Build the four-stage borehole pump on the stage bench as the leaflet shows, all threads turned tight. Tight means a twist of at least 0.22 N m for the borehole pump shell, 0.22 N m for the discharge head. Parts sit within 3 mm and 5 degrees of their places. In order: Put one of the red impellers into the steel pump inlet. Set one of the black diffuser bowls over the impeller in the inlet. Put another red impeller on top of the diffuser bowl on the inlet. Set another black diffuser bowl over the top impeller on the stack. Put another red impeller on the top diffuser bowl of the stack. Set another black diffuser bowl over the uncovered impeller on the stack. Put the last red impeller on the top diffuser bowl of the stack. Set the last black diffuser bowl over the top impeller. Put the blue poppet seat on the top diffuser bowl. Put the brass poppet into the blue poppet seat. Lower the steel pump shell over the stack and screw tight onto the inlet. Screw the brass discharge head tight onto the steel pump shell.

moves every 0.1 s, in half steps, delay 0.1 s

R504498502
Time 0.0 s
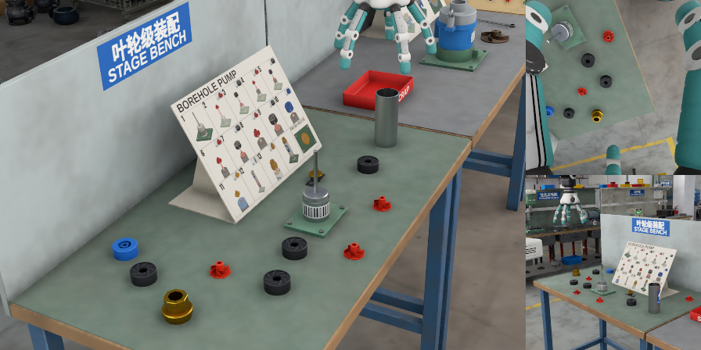C529 R549629584500600500471500404158t500410647i585472647m553573647r447573647l415472647e642526570

R503504500t500504500i496501500m498497500r502497500l504501500
R501512502500502500500t500507500i493502500m496494500r504494500l507502500
R500522503t500510500i491503500m494492500r506492500l509503500
R498532501500504500500t500510500i490503500m494492500r506492500l510503500
R497544500500506500500t500509500i490503500m494492500r506492500l510503500
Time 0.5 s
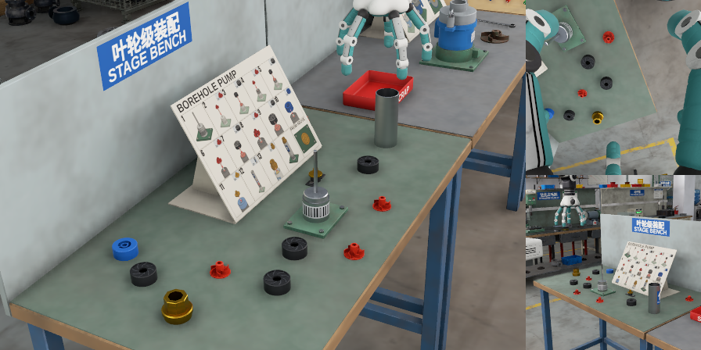C529 R549633584500600500470500405146t500419647i577475647m548565647r452565647l423475647e640526570

R497554500498506501500t500506500i490504500m494491500r506491500l510504500
R497560500498508501500t500505500i490504500m494491500r506491500l510504500
R496560501501508502500t500505500i490504500m494491500r506491500l510504500
R494560499501506502500t500507500i490503500m493491500r507491500l510503500
R496562498500506500500t500507500i489503500m493491500r507491500l511503500
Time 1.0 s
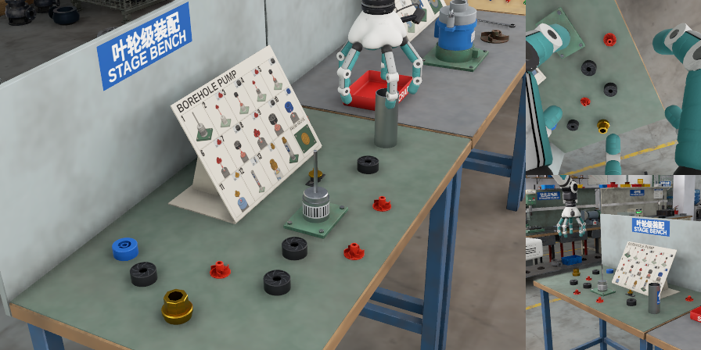C529 R547649584500600500463500407118t500430647i562480647m539553647r461553647l438480647e632529572

R496562498500508500500t500508500i489503500m493491500r507491500l511503500
R496562501500508500500t500508500i489503500m493491500r507491500l511503500
R496562501498508501500t500509500i489504500m493491500r507491500l511504500
R494562499500508503500t500509500i489504500m493491500r507491500l511504500
R496560498501508502500t500509500i495502500m497495500r503495500l505502500
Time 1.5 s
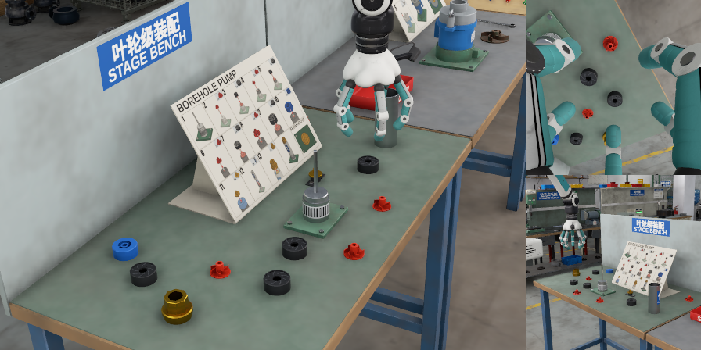C529 R545667583500600500456500410088t500442647i546485647m528540647r472539647l454485647e620535573

R496560498500508500500t500510500i495502500m497495500r503495500l505502500
R496562501500508500500t500510500i496501500m498496500r502496500l504501500
R496562501501506502500t500504499i498500499m499499499r501499499l502500499
R494562499500506503500t500507498i488504497m493490497r507491497l512504497
R494562499498508501500t500502500i499500500m499499500r501499500l501500500
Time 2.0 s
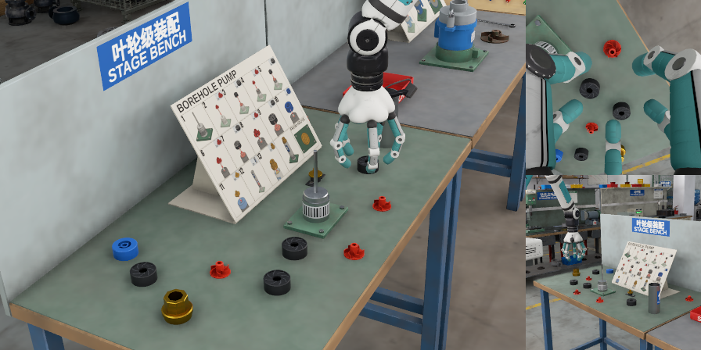C529 R543684583500600501450501413069t500455647i539487647m524533647r476533647l461487647e608542574

R496562501500508500500t500504500
R496560501500508500500t500504499i497501499m498497499r502497499l503501499
R494560499501508502500t500502500i502499500m501502500r499502500l498500500
R496560498501506502500
R496558498498506501500
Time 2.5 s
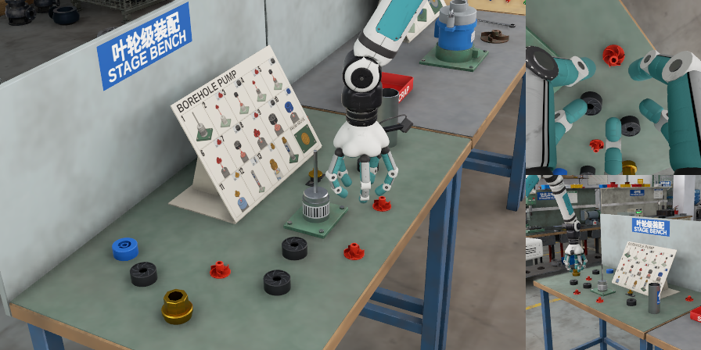C529 R540702582500600501444501417060t500460646i536488646m522530646r478530646l464489646e597553575

R496552501498506501500
R498544501
R497534500501502502500
R499524498
R500516500
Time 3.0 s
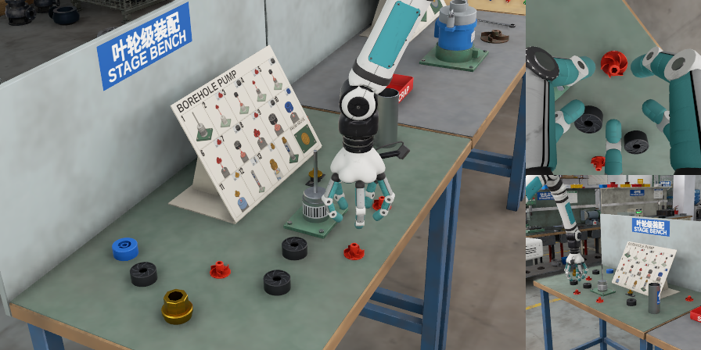C529 R539715582500600501441500419064t500459646i538487646m523532646r477533646l462488646e589563576

R501510502
hold
hold
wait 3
R504496502
hold
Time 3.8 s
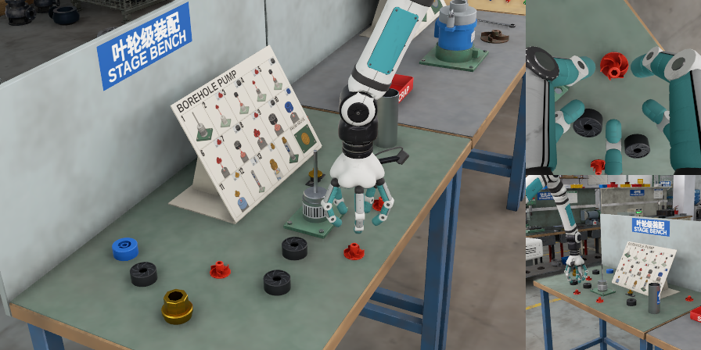C529 R539717582500600501441500419064t500459646i538487646m523532646r477533646l462488646e588565576

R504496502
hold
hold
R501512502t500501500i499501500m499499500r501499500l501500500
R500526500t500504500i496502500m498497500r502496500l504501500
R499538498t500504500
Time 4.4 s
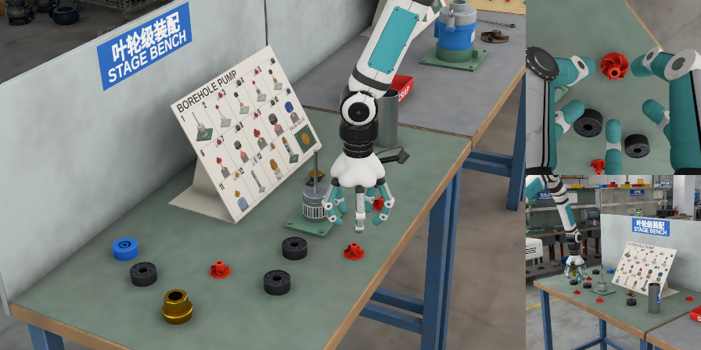C529 R539718582500600501441500419064t500460646i538487646m523532646r477532646l462488646e588566576

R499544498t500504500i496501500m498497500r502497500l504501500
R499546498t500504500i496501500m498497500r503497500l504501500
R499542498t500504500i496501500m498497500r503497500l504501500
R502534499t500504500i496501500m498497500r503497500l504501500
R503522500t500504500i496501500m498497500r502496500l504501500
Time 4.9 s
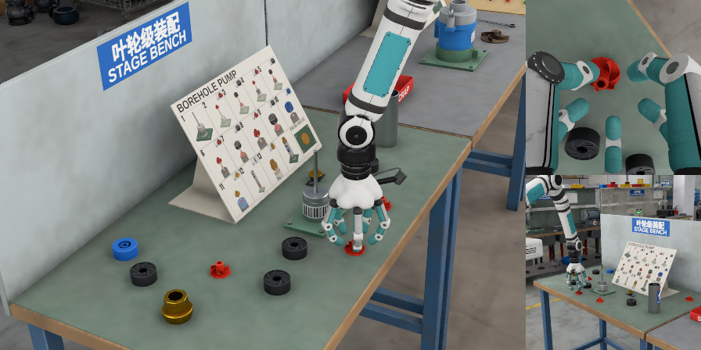C529 R538730581500600501441501419052t500466646i532489646m520528646r480528646l468490646e583576576

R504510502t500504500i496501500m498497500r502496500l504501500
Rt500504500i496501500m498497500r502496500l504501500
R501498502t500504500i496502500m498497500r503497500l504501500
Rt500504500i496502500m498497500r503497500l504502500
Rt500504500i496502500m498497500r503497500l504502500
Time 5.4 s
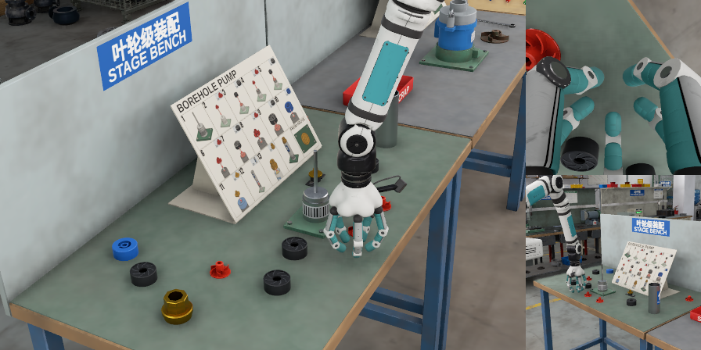C529 R538733581500600501441500419041t500472646i527491646m517524646r483522646l473491646e581578576

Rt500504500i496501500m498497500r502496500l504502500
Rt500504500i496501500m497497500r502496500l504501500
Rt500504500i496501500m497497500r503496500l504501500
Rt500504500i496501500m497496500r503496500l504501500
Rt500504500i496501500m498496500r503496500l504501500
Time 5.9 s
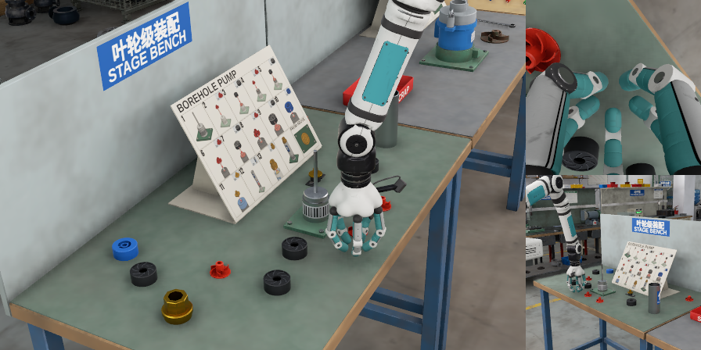C529 R538733581500600501441500419029t500478646i521493646m514520646r487518646l479493646e581578576

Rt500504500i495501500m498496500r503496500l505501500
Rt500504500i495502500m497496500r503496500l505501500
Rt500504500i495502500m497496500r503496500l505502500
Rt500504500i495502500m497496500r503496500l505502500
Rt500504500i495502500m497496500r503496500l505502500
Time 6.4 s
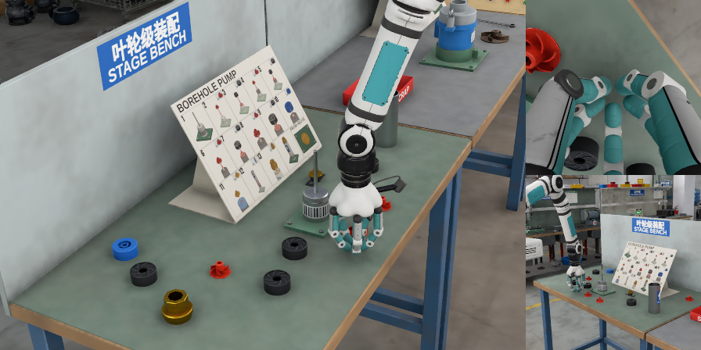C529 R538733581500600501441500419016t500484646i515495647m510514647r491512647l485495647e581578576

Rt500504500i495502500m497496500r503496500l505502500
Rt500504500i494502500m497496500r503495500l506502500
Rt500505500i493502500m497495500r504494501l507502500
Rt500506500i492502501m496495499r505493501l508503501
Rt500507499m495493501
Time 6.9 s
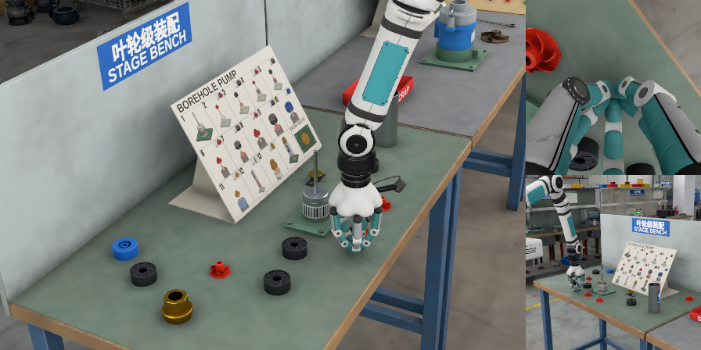C529 R538733581500600501441500419007t500489648i510497649m508511648r494509649l489496649e581578576

Rt500502498i495501499m496494500r502496498l505502498
R503492500t500497498i503498496m500500497r498502496l497499496
R503486500t500493499i507498496m504506498r498502494l494498495
R501480502t500493499i509498496m506509498r493509497l491498496
R503476503500502500500t500490499i511497498m506509498r492512498l489498498
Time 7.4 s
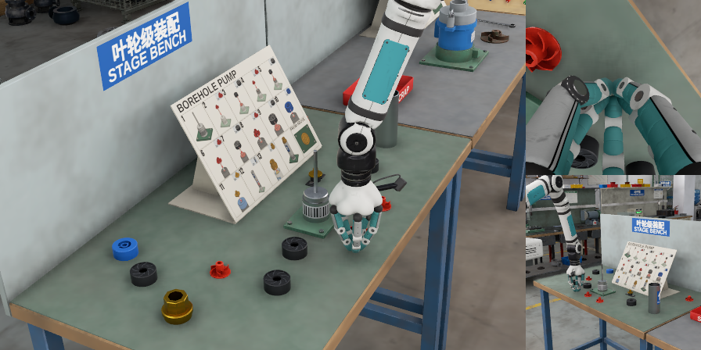C529 R538732581500600501441500419009t500486648i511496649m508510649r494508649l488495649e582577576

R504468507500506500500t500490499i512496500m506508498r491512500l488497500
R504464515500510500500t500489499i512496500m506509498r492511499l488496500
R509466524499512498500t500489500i512496500m507509500r493510500l488496500
R510468534500512500500t500489500i512496500m507510500r493510500l488496500
R510474541500512500500t500489500i512496500m507510500r493510500l489496500
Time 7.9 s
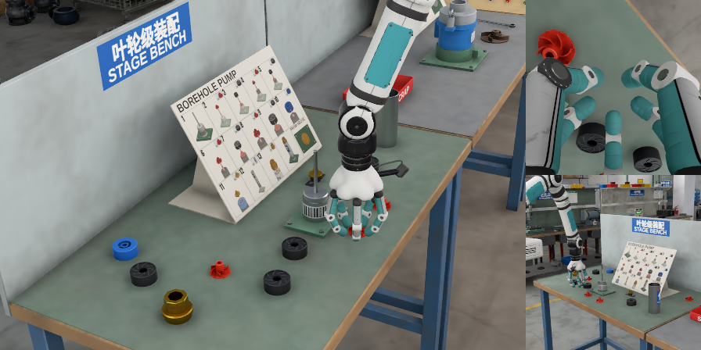C529 R539724584500600500436500423042t500470647i527491647m517523646r483523646l473491647e585571578

R510480544500512500500m505507500
R510486544500512500500
R509486539500512500500
R510488534500510500500
R509490529500508500500
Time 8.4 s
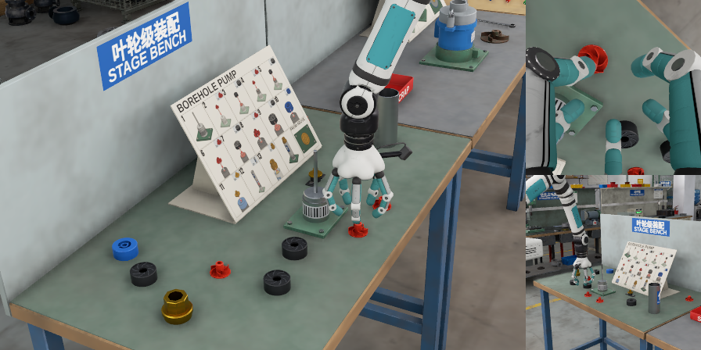C529 R541719595500600500427500431065t500460647i538488647m524532647r477533646l462487647e589567584

R508492525500506500500
R507492521500506500500
R506494516
R503496510500502500500
R502496506
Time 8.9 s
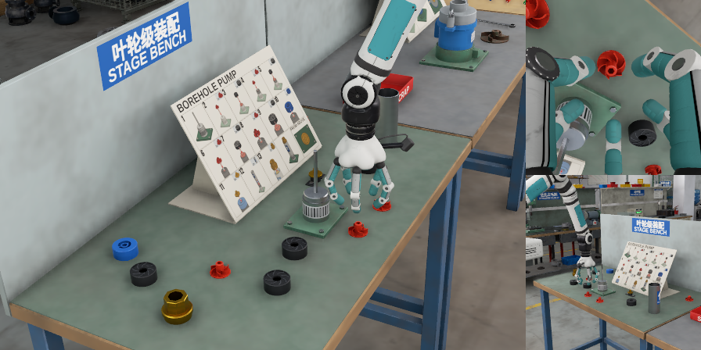C529 R542717601500600500423500436065t500459647i539488647m524533647r476533646l462487647e590566588

hold
hold
hold
R503512500t500503500i497501500m498497500r502497500l503501500
R502526499t500505500i495501500m497496500r503496500l505502500
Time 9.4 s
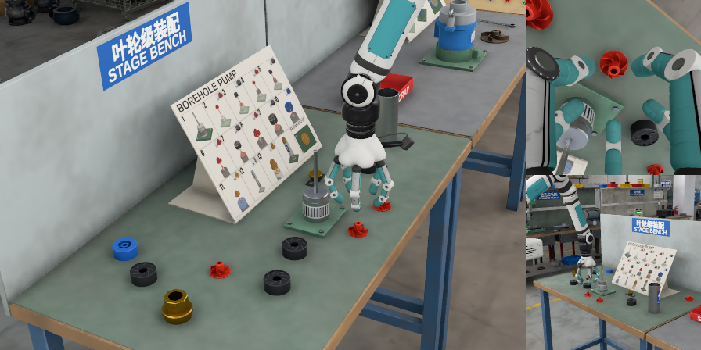C529 R542717602500600500423500436065t500460647i539488647m524533647r476533646l462487647e590565588

R500538500t500505500m497496500
R503544500t500505500i495502500m497496500r503496500l505502500
R503546500t500505500i495502500m497496500r503496500l505502500
R500542500t500505500i495502500m497496500r503496500l505502500
R503534500t500505500i495502500m497496500r503496500l505502500
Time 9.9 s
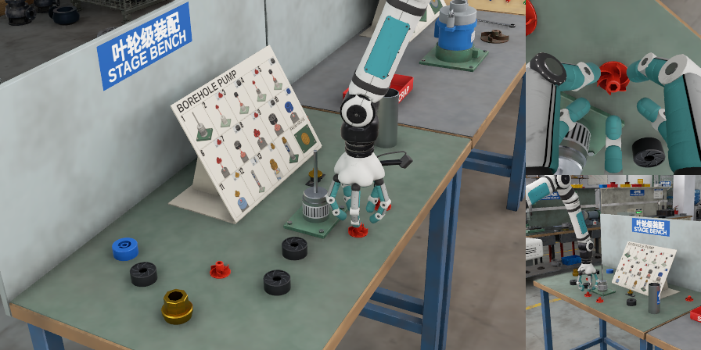C529 R542729602501600500423501436050t500467647i532490647m519527647r481527647l469490647e586574589

R503524500t500505500i495502500m497496500r503496500l505501500
Rt500505500i495502500m497496500r503496500l505501500
R501500502t500505500i495501500m497496500r503496500l505501500
Rt500505500i495501500m497496500r503496500l505502500
Rt500505500i495501500m497496500r503496500l505502500
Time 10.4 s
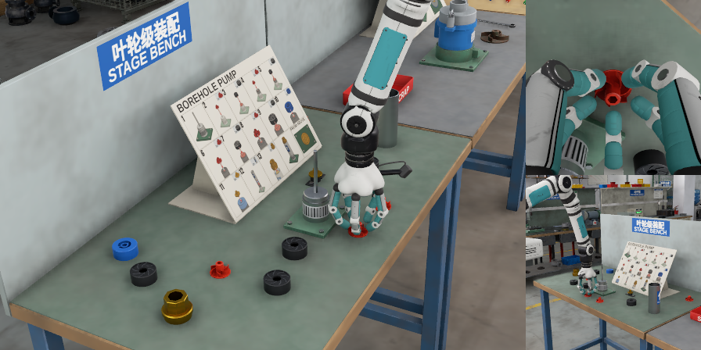C529 R542733602500600500423500436036t500475647i525492647m515521647r485521647l476492647e584579590

Rt500505500i495502500m497496500r503496500l505502500
Rt500505500i495502500m497495500r503496500l505502500
Rt500505500i495502500m497495500r503496500l505502500
Rt500505500i495502500m497495500r503496500l506502500
Rt500505500i494502500m496495500r503495500l506502500
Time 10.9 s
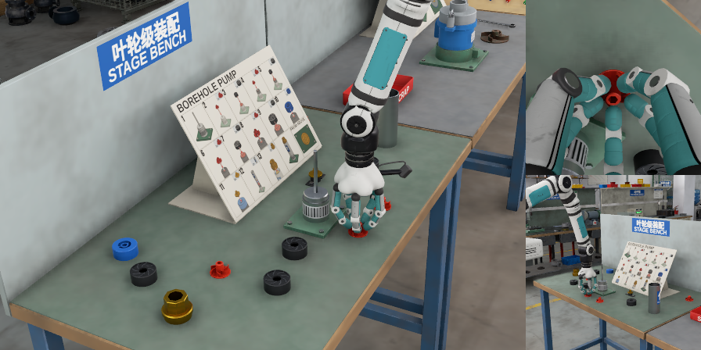C529 R542733602500600500423500436021t500483647i518494647m511515647r489516647l483495647e584579590

Rt500505500i494502500m496495500r503495500l506502500
Rt500505500i494502500m496495500r503495500l506502500
Rt500500499i498500499m499499499l502500499
R503500500t500505497i493502495m495493495r504494496l508502495
Rt500509495i487504492m491488491r508490492l514504491
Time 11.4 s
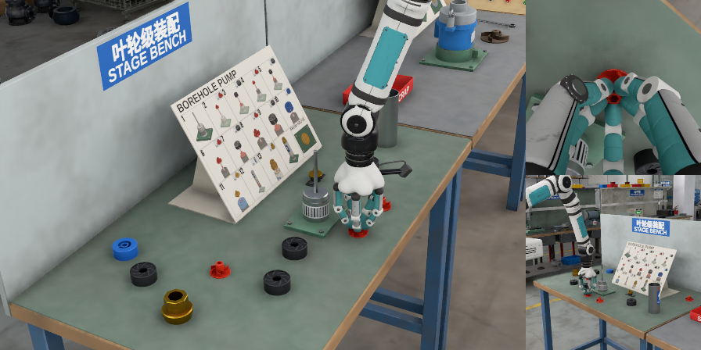C529 R542733602500600500423500436013t500486647i514495648m509512648r491512648l487496648e584578590

Rt500512493i483506489m489486489r510487489l517506488
Rr509488490l516506489
Ri484505490r509488491l516506490
Rt500510494
hold
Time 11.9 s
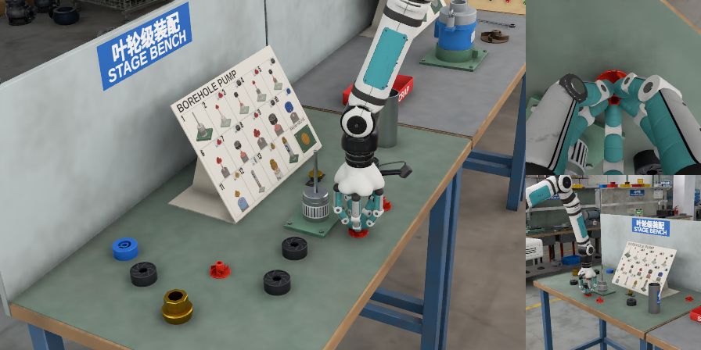C529 R542733602500600500423500436011t500488646i513496647m508511647r492511646l488496647e584579590

hold
R501480502
R501460502
R498436504
R492416506
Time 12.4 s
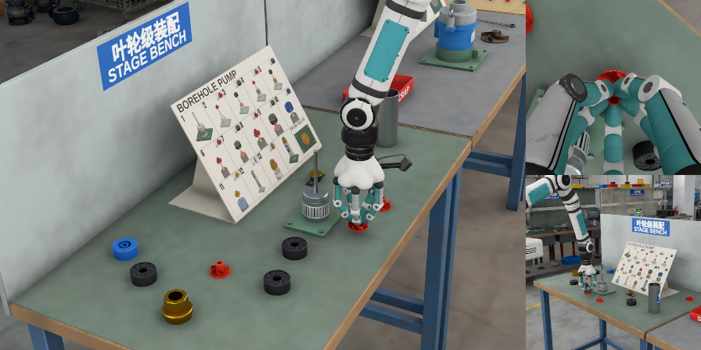C529 R542728602500600500423500436011t500488646i512496647m508511647r492511646l488496647e585575589

R485404513
R480402517
R477404519
R471406521
R462410526
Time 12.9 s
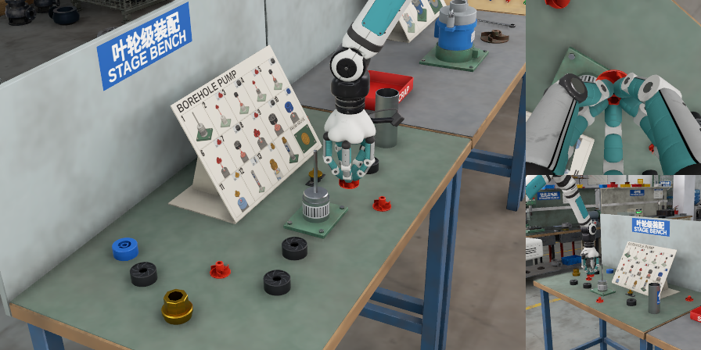C529 R536702606500600500423500436011t500488646i512496647m508511647r492511646l488496647e595559588

R454420533
R450442536
R448464538
R457482530
R472492520
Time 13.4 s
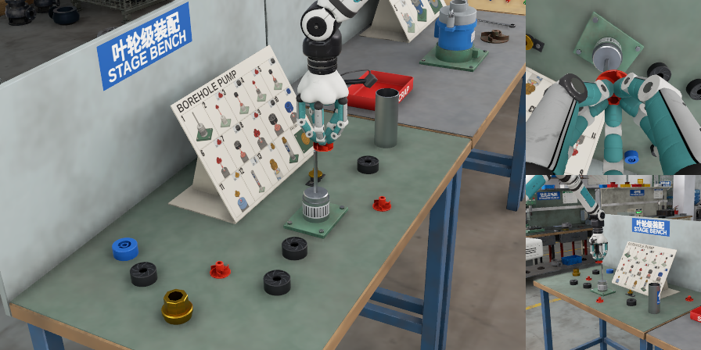C529 R523686615500600500423501436011t500488646i512496647m508511647r492511646l488496647e597557589

R489496509
R500496503500502503500
hold
hold
R501500502500488500500
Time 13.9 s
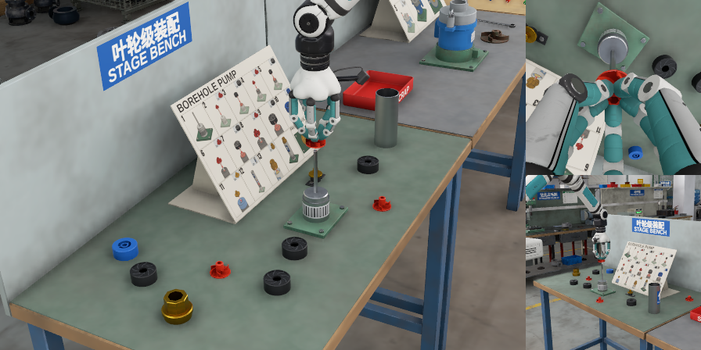C529 R520685616500600500423500437011t500488646i512496647m508511647r492511646l488496647e596559590

R501502502500476500500
R501504502500470500500
R501504502500466500500
R501504502500464500500
R503506500500468500500
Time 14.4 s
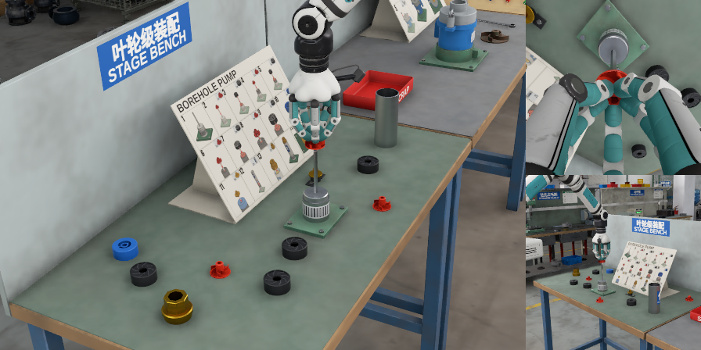C529 R520686617500600500441500419011t500488646i512496647m508511647r492511646l488496647e595560591

R503512500500478500500m490486490l515507490
R503518500501488502500
R501524502
R503530500500498500500
R503550500
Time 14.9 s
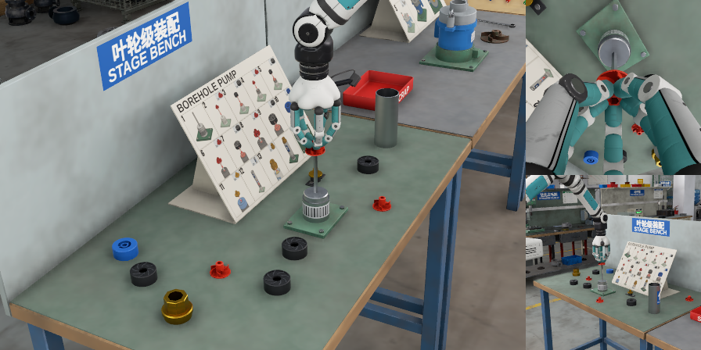C529 R519690617499600501454500411011t500488646i512496646m509511647r492511646l488496646e594562591

R503576500l516505490
R503602500
R491506505499500498500
R491506505499500498500
hold
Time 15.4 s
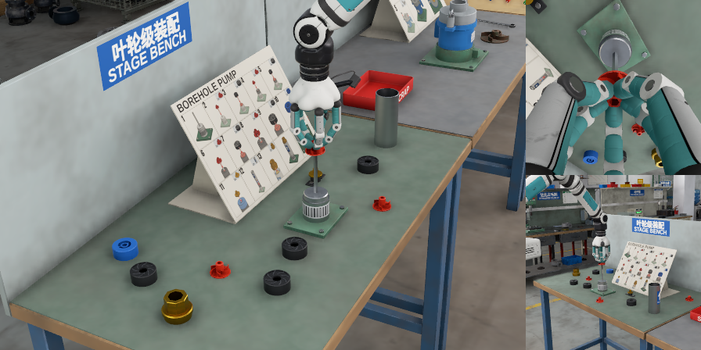C529 R519691617499600501454500411010t500488645i513496645m509510645r493511645l489496645e592565592

R493506504501500502500
hold
R495510504500500503500
R504508502
R504506502
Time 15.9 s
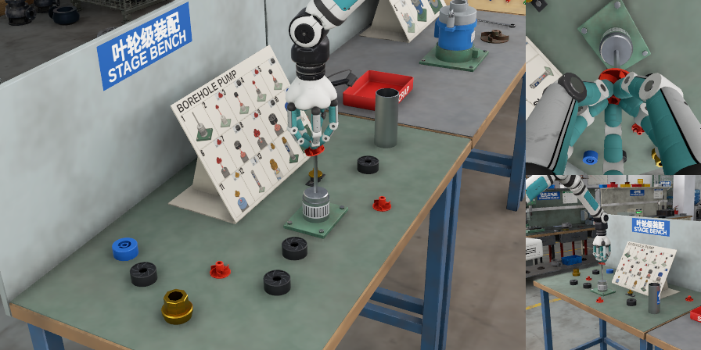C529 R518690617500600501454500411011t500487646i512496645m509510646r492511646l488495647e593563591

R503504503
R501502502
R503500500
hold
R506498501
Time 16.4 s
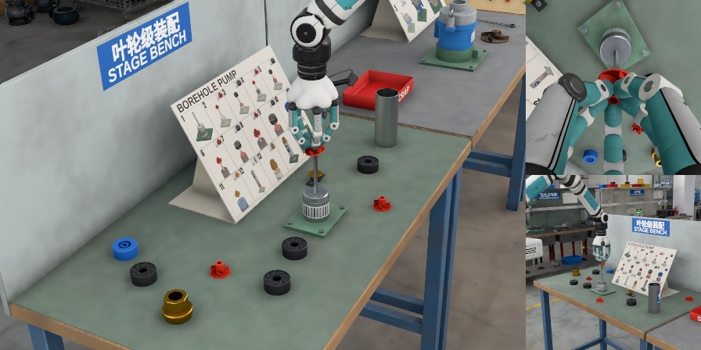C529 R518690617499600501454500411011t500487646i512496646m508511646r491511646l488495647e593563591

R506498501501508502500
R504500502501518502500
R504500499498524501500
R506500501498530501500
R506500501500532500500
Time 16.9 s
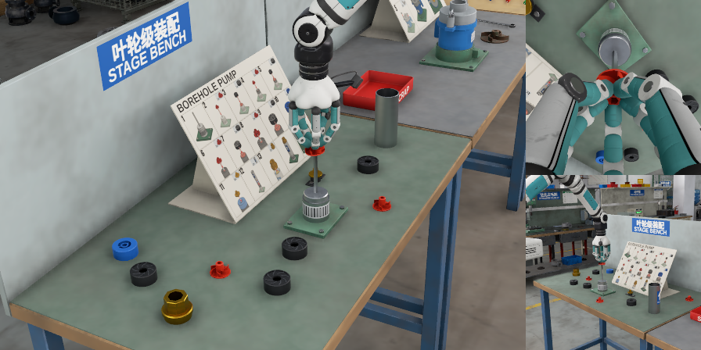C529 R519690617499600501442500418011t500487646i512496646m509511647r492511646l488496647e594562591

R507500499500532500500
R507500499500530500500
R507498499497526500500
R507498499497516500500m490485490l516506491
hold
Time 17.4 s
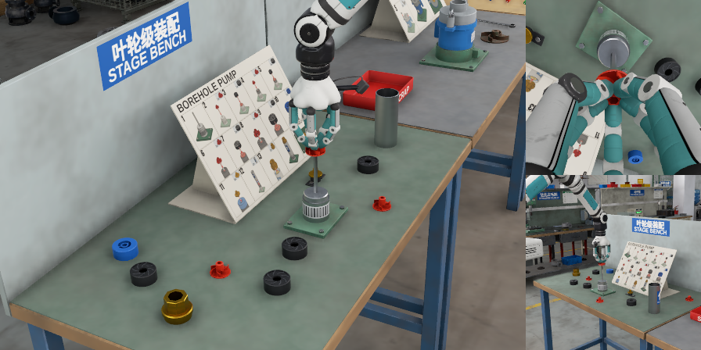C529 R520690616499600500422499437011t500487646i512496646m509511647r492511646l488496647e594561591

hold
R503506500i484506490
R503516500
R503530500
R503540500
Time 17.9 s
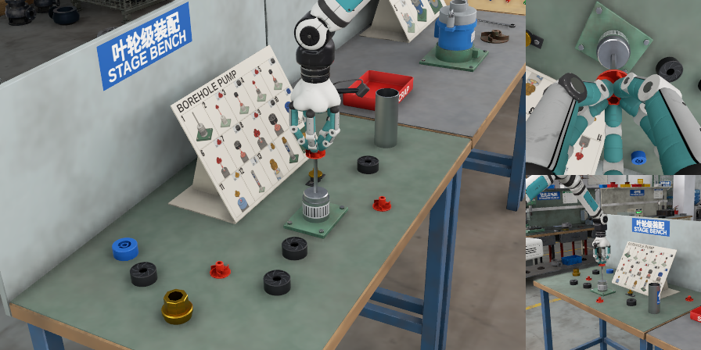C529 R520693616499600500421499438011t500487646i512496646m509511647r492511646l488496647e594562591

R503548500
R504552499
R504552499
R503552500
R503550500t500510495i483506489m489485489l515505491
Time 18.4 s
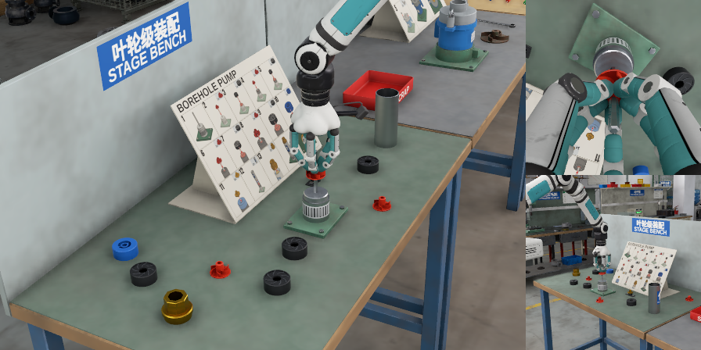C529 R520706616499600500421499438011t500487646i512496646m509511647r492511646l488496647e589570593

R503546500
R503534500
R503522500
R503510500m489484488r509489492
R503502500
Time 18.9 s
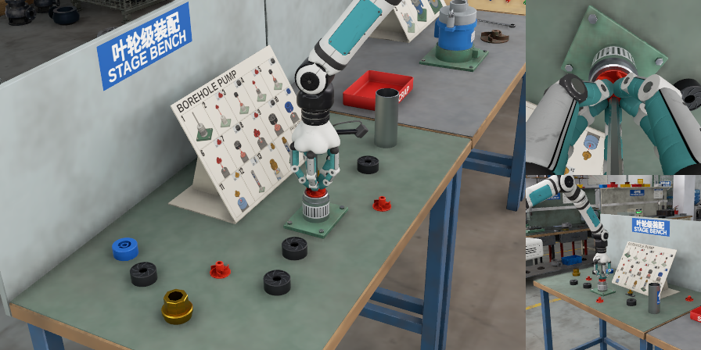C529 R520716616499600500422499438011t500487646i512496646m509510647r492511646l488495647e586578594

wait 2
R503500500t500505497i491503495m494492495r504494497l508503496
Rt500501500i499500500m499500500r500499500l501500500
Rt500499500i501500500m500501500r500501500l499500500
R503500500r500501500
Rt500499499i501500499m501500499r500501499l499500499
R503496500m501501499r499501499
R503480500t500495500i505498500m503504500r497504500l495499500
R501458502t500491500i508498500m505507500r494508500l491497499
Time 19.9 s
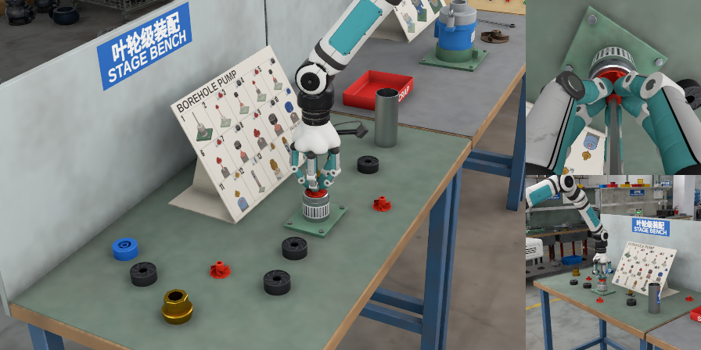C529 R520715616499600500422499438016t500485646i514495646m510512647r490513646l485495647e586578594

R503428500t500489500i510497500m506509500r493509500l488497499
R503408497t500489500i511497500m506509500r493510500l489497500
R498398491500496500500t500489500i512496500m506510500r493509500l489497500
R493406479502492499500t500489500i512496500m506510500r493509500l489496500
R481442448502488499500t500489500i512496500m507510500r493510500l489496500
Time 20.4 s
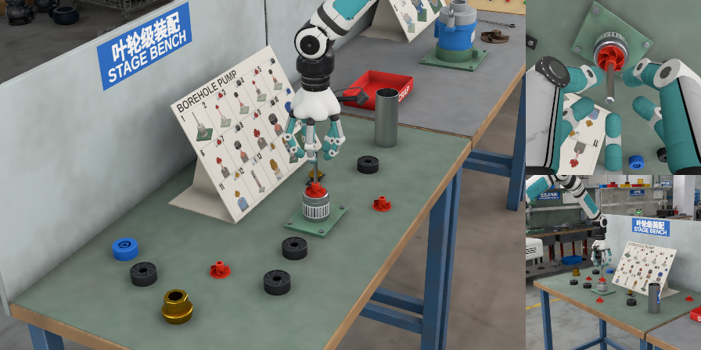C529 R519693615499600500423499436046t500469646i529491646m518524647r481526646l471491646e592564591

R469486419499486498500t500489500i512496500m507510500r493510500l489496500
R464528413500484500500t500489500i512496500m507510500r493510500l489496500
R469558425500484500500t500490500i510497500m506508500r494508500l490497500
R478578438498484501500r497504500
R479584450498484501500m502503500
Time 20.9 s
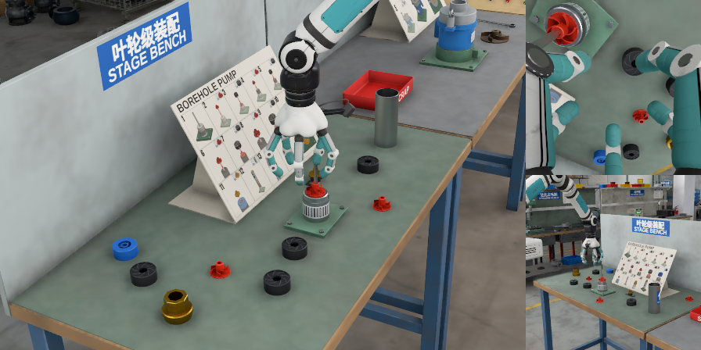C529 R511698595500600501433500426079t500452646i545485646m528538647r471539646l455485646e588566582

R484582459498486501500
R488574466498490501500
R492554475501494502500
R496534485
R499514493
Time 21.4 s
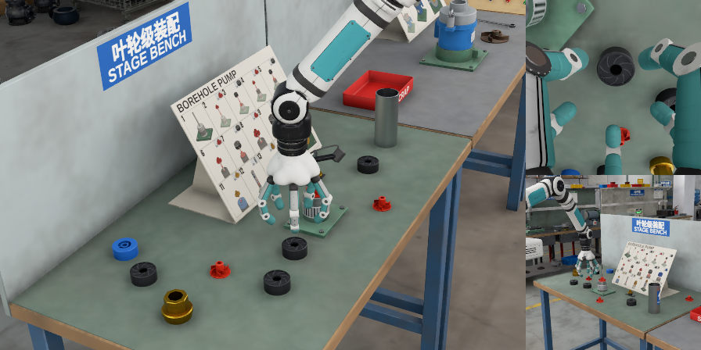C529 R507717585500600501440500420082t500451646i547485646m529540647r471540646l453485646e580582577

R502502499498500501500
hold
hold
R504510502t500501500i499500500m499499500r501499500l501500500
R504524502t500505500i496501500m497496500r503497500l504501500
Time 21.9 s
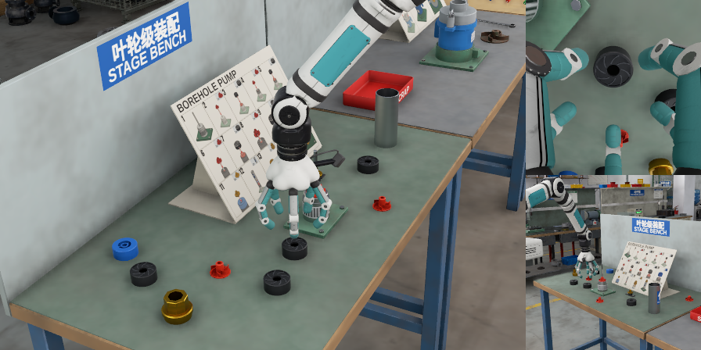C529 R506719584499600500440500420082t500451646i547485646m529540647r471540646l453485646e579584576

R503538500
R501542502t500505500i496501500m497496500r503496500l504501500
R504544502t500505500i496501500m497496500r502496500l504501500
R504540502t500505500i496501500m497496500r502496500l504502500
R503532500t500505500i496502500m497496500r502497500l504502500
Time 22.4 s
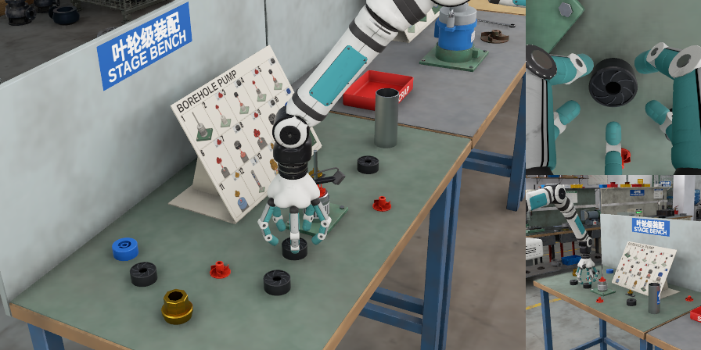C529 R507730584499600500440500420069t500458646i542486646m525535647r475535646l458486646e577592577

R501522502t500505500i496502500m497496500r503497500l504501500
R501510502t500505500i496501500m497496500r503497500l504501500
Rt500504500i496501500m497496500r502497500l504501500
Rt500504500i496501500m497496500r502497500l504501500
Rt500504500i496501500m497496500r502497500
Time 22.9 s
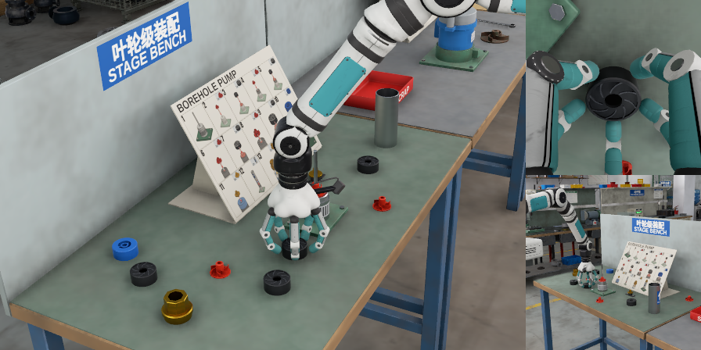C529 R507734584499600500440500420056t500465646i536488646m521529647r478531646l464488646e576597577

Rt500504500i496501500m497496500r502497500l504501500
Rt500499500i496501501m500499500r502497501
Rt500499500i496501501r502497501l503501501
Ri496502500r500501500l499500500
Ri498501500
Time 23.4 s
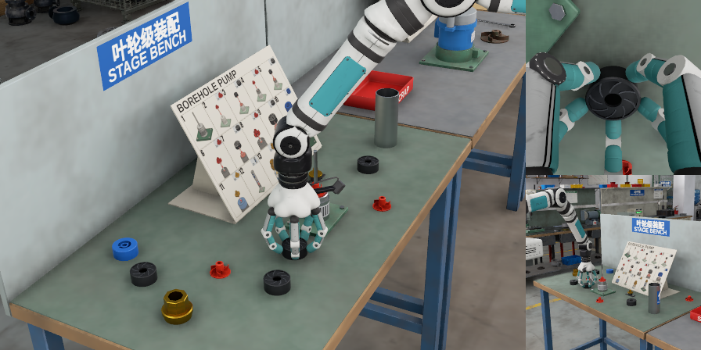C529 R507734584499600500440500420052t500466647i531489647m520527647r480528647l467489647e576596577

Rt500505499i494502498m495494498r504494498l506502498
Rt500509497i489504495m492489495r508488495l512504496
Rt500511495i485505493m490486493r511485493l516505494
hold
Rt500510496l515505494
R503494500m491488494
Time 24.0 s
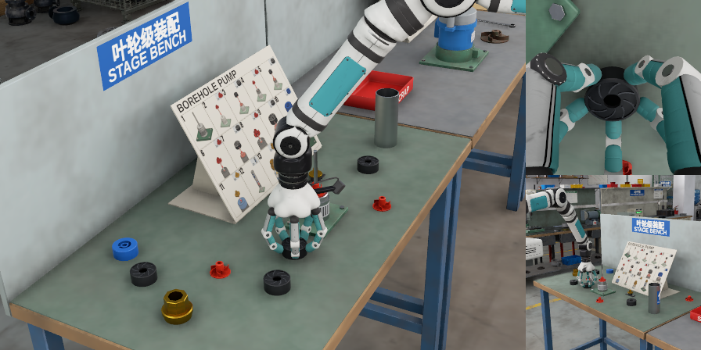C529 R507734584499600500440500420048t500468646i529490646m519525646r481527646l468489646e576597577

R503482500
R503466503
R505442506500506500500
R507424512500510500500
R512412521500512500500
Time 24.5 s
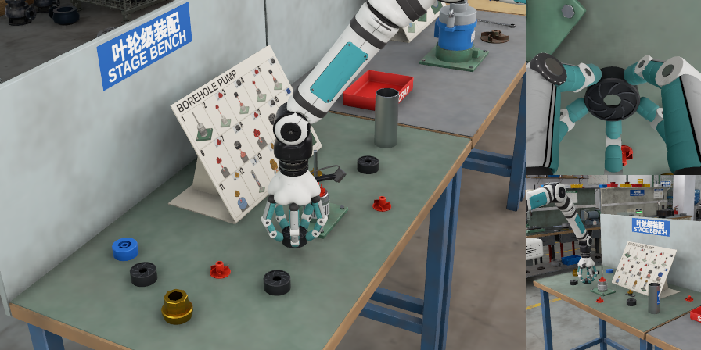C529 R507725585499600500438500421048t500468646i529490646m519525646r481527646l468489646e577590577

R517410530499514498500
R517410533499514498500
R516412536500514500500
R520416543500514500500
R524422551499514498500
